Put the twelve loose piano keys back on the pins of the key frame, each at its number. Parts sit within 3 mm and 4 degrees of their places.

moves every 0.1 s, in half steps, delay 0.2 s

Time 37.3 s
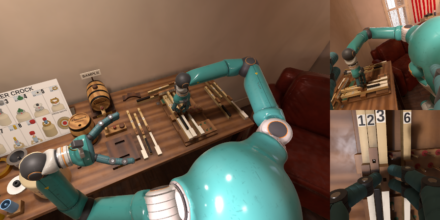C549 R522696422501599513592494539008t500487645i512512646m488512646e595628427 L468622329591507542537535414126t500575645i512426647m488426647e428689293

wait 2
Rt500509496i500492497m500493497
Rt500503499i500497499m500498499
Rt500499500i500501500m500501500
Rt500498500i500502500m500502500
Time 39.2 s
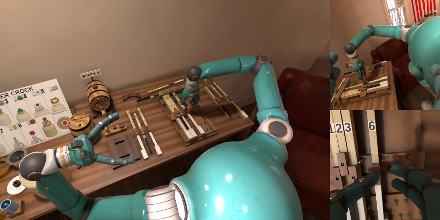C549 R537691431501599511592494539017t500482645i512516646m488517646e611626426 L468621329591507542537535414126t500575645i512426647m488426647e428689293

R594504554496502496500
R594506554494502496500
R594506554e558498474
R592508554496500498500
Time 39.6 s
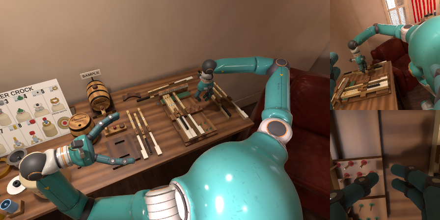C549 R557693442503600507592495538017t500482645i512516646m488517646e629628422 L468622329591507542537535414126t500575645i512426647m488426647e429689293

R585518551496500498500
R575530543496502498500
R546538527498502498500
R517538511
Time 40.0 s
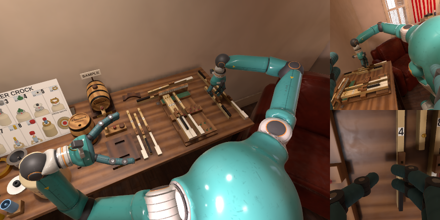C549 R577695453504600503592495538017t500482645i512516646m488517646e640628417 L468622328591507542537535414126t500575645i512426647m488426647e429689293

R502526502
hold
hold
hold
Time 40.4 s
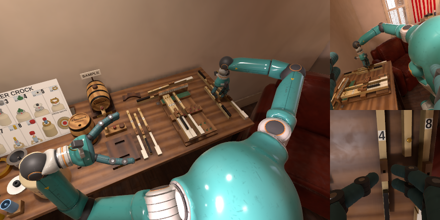C549 R583702457505600502593495537017t500482645i512516646m488517646e642630416 L468622329591507542537535414126t500575645i512426647m488426647e429689293

R500512500
R500528500
R500534500
R500528500
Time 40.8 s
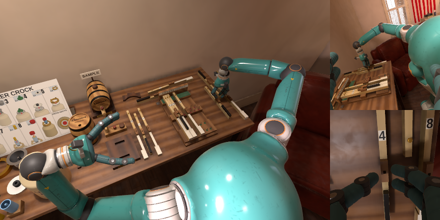C549 R583703457505600502593495537017t500482645i512516646m488517646e642631416 L468622329591507542537535414126t500575645i512426647m488426647e429689293

R500518500
hold
hold
hold
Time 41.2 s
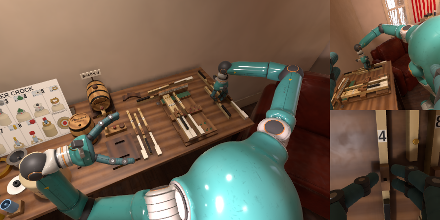C549 R583709457505600502593495537017t500482645i512516646m488517646e642633417 L468622329591507542537535414126t500575645i512426647m488426647e429689293

Rt500504500i500495500m500496500
hold
Rm500496500
Rt500504500i500498500m500496500
Rt500499500i500501500m500496500
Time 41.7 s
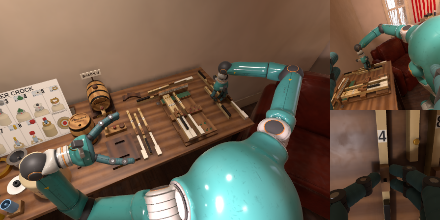C549 R583709457505600502593495537012t500485645i512513647m488514646e642633417 L468622329591507542537535414126t500575645i512426647m488426647e429689293

Rt500502499i500497499m500499499
Rt500507497i500493498m500495498
Rt500513495i500490497m500492497
R500488500i500490496m500491496
R500466500t500512495
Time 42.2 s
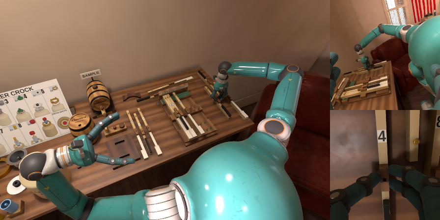C549 R583709457505600502593495537010t500485645i512512647m488513646e642633417 L468622329591507542537535414126t500575645i512426647m488426647e429689293

R500440500t500512495i500490496m500491496
R500418500m500491497e501472492
R488412495e496470494
R465422484
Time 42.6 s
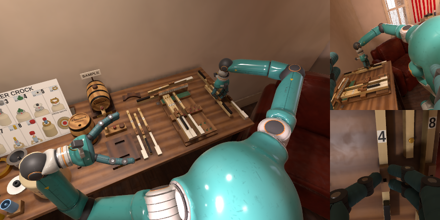C549 R583702457505600502593495537008t500487645i512512647m488512646e643631416 L468622329591507542537535414126t500575645i512426647m488426647e429689293

R438446472498498500500
R417474463
R405494458500498500500
R401500456
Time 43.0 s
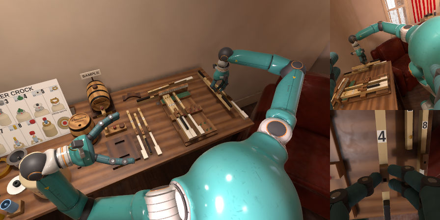C549 R576686454505600502593495537008t500487645i512512647m488512646e639626417 L468622329591507541537535414126t500575645i512426647m488426647e428689293

R401502456500498500500e424496527
R401500456e421490521
R401500456500498500500
R403502458
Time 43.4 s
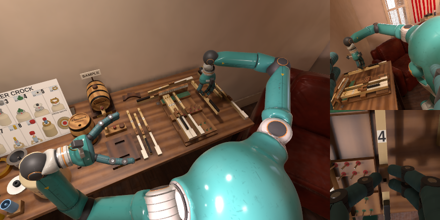C549 R556686445505600502592495539008t500487645i512512647m488512646e625626423 L468622329591507542537535414126t500575645i512426647m488426647e428689293

R405498458
R407500460
R424504467500498502500
R450514477
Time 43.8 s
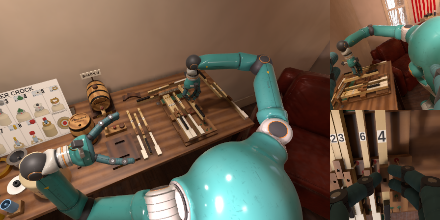C549 R535686435505600502592494539008t500487645i512512647m488512646e606625426 L468622329591507541537535414126t500575645i512426647m488426647e428689293

R477516489
R492508497500500500500
hold
R500500500
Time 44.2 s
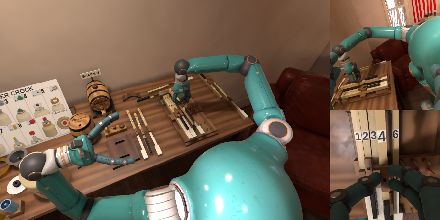C549 R523688430505600502591495540008t500487645i512512647m488512646e595627426 L468622329591507542537535414126t500575645i512426647m488426647e428689293

hold
R502502500
R502506500502500502500
R502508500504502502500
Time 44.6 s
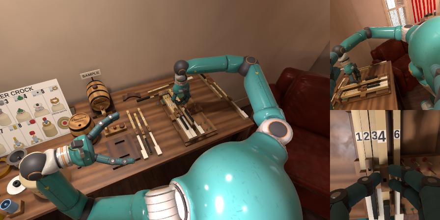C549 R523688430505600502591495540008t500487645i512512647m488512646e594627426 L468622329591507542537535414126t500575645i512426647m488426647e428689293

R502508500504502502500
R502508500506500502500e508496499
R502510498506500504500e508496499
R502512496506500504500e504498500
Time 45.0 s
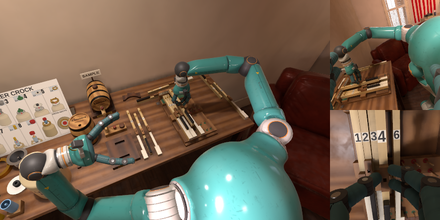C549 R523690430503600505592495539008t500487645i512512647m488512646e595627427 L468622329591507542537535414126t500575645i512426647m488426647e428689293

R502518498e502506502
R500516500e500506502
R500516500502500500500
R500516498504500502500
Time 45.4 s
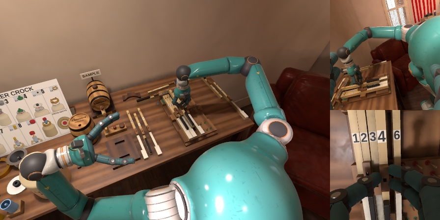C549 R523693430502600508592495539008t500487645i512512647m488512646e597627427 L468622329591507542537535414126t500575645i512426647m488426647e428690293

R500516498508500503500
R500510498
R500504498504500502500
hold
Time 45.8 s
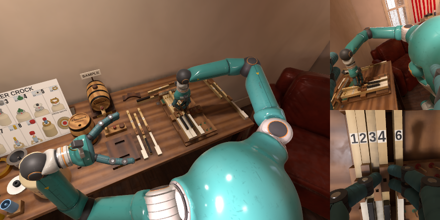C549 R523696429500599512592495539008t500487645i512512647m488512646e597628427 L468622329591507542537535414126t500575645i512426647m488426647e429689293

hold
Rt500509496i500492497m500493497
Rt500503499i500497499m500498499
Rt500499500i500501500m500501500
Rt500498500i500502500m500502500
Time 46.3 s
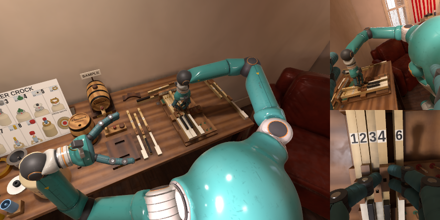C549 R523697429500599513592495539008t500487645i512512647m488512646e597628427 L468622329591507542537535414126t500575645i512426647m488426647e429689293

Rt500497500i500503500m500503500
hold
Ri500503500m500502500
hold
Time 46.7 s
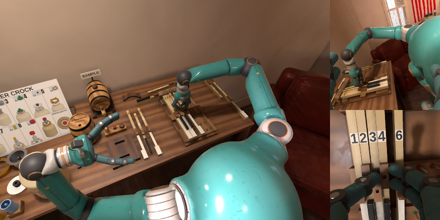C549 R523697429500599513592495539013t500484645i512514647m488514646e597628427 L468622329591507542537535414126t500575645i512426647m488426647e429689293

R500498500m500501500
R502486500
R500470500t500499500
R500452500
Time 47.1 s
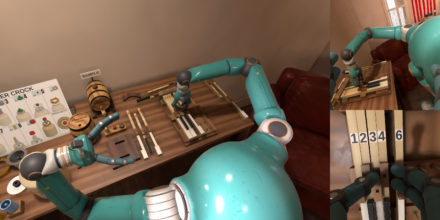C549 R523696429500599513592495539017t500483645i512516647m488516646e597628427 L468622329591507542537535414126t500575645i512426647m488426647e429689293

R500440500
R500442500
R500454500
R500472500
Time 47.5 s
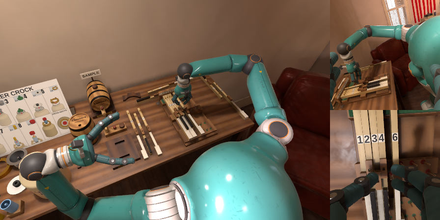C549 R523685429500599513592495539018t500482645i512517647m488516646e598624426 L468622329591507542537535414126t500575645i512426647m488426647e429689293

hold
hold
hold
B501502501
B505507505
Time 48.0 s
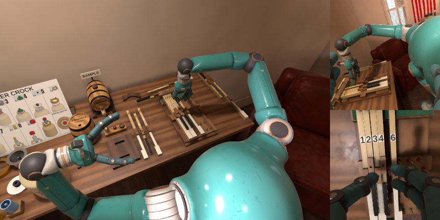C549 R523681429500599513592495539018t500482645i512517647m488516646e598622425 L468622329591507542537535414126t500575645i512426647m488426647e429689293

B510514511
B515521517
B519527521
B522531524
